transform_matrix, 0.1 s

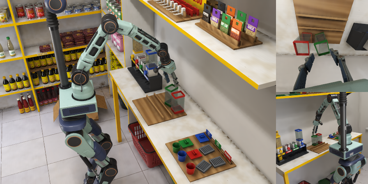R 608 -11 194, 29 15 -94, -46 89 0, 66. Base. Camera 46 -1568 1226, 17 81 -56, 97 -23 -3
matrix: -0.840 -0.456 0.293 0.608 -0.431 0.890 0.147 -0.011 -0.328 -0.003 -0.945 0.194; gripper: 0.066
base: 0.000 0.000 0.000

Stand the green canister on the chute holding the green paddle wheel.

matrix: -0.840 -0.448 0.306 0.608 -0.424 0.894 0.143 -0.008 -0.338 -0.010 -0.941 0.185
